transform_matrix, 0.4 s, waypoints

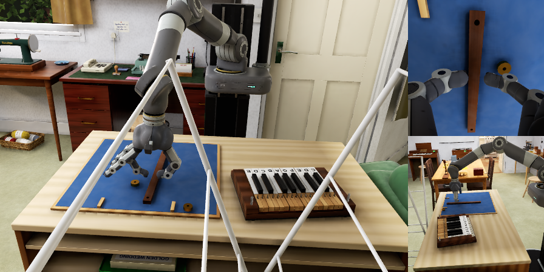R 716 -239 46, 0 -5 -100, -2 -100 5, 23, tips 0 -24 158, 30 125 157, 0 22 160, -30 124 157. Base. Camera 1553 -66 570, -91 -3 -42, -4 100 3
matrix: 1.000 -0.017 -0.002 0.716 -0.017 -0.998 -0.053 -0.239 -0.001 0.053 -0.999 0.046; gripper: 0.023; thumb: 0.000 -0.024 0.158; index: 0.030 0.125 0.157; middle: 0.000 0.022 0.160; ring: -0.030 0.124 0.157
base: 0.000 0.000 0.000

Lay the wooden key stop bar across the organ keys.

matrix: 1.000 -0.018 -0.002 0.716 -0.018 -0.998 -0.053 -0.239 -0.001 0.053 -0.999 0.022; index: 0.030 0.125 0.156; middle: 0.000 0.022 0.161; ring: -0.030 0.124 0.158
